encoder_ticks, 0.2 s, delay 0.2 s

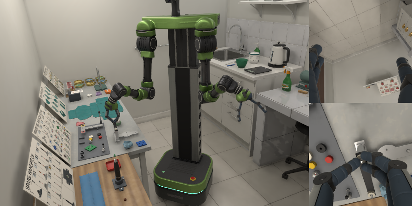R joints 7 3 117 -31 -93 -137, 485 -329 912, 0 0 -100, -50 87 0, 0, tips 0 -8 144, 12 9 145, -12 8 146. L joints 36 -3 134 -45 -79 -108, 389 562 1030, 41 46 -79, -38 87 31, 126, tips 0 75 145, 12 -74 147, -12 -74 147. Torso joints 627. Base. Camera 1765 636 1705, -82 -41 -40, -41 91 -8
2129,2081,3383,1695,992,495,0,0,-8,144,12,9,145,-12,8,146,2459,2008,3571,1535,1146,819,126,0,75,145,12,-74,147,-12,-74,147,627,0,0,2048

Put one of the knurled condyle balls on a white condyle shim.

2110,2155,3332,1690,968,487,27,0,-23,146,12,21,147,-12,22,147,2458,2009,3570,1535,1146,819,126,0,75,145,12,-74,147,-12,-74,147,627,0,0,2048
